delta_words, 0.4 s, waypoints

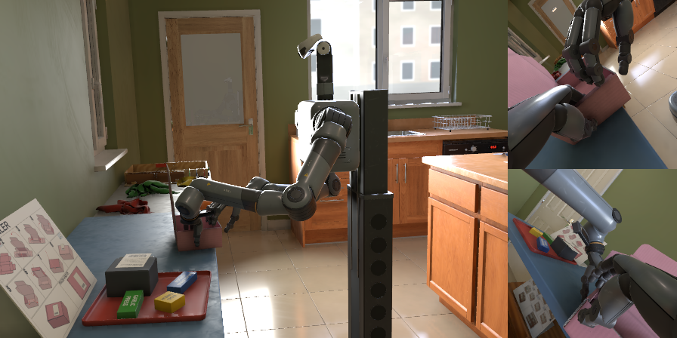R -136 469 1673, -45 82 -34, -65 -57 -51, 52, tips 17 13 124, 27 81 125, 6 81 125, -16 81 121. L -218 526 1641, -1 99 12, 14 12 -98, 3, tips 18 -52 119, 26 -72 124, 6 -71 124, -15 -70 120. Base. Camera 1351, -1 16 99, 100 4 0

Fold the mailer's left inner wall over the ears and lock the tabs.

R left 1t500500500i500500500m500499500r500500500 L right 1 up 1 tipaway 0 close 3t504480488i500516496m500510497r500504499 B500500500
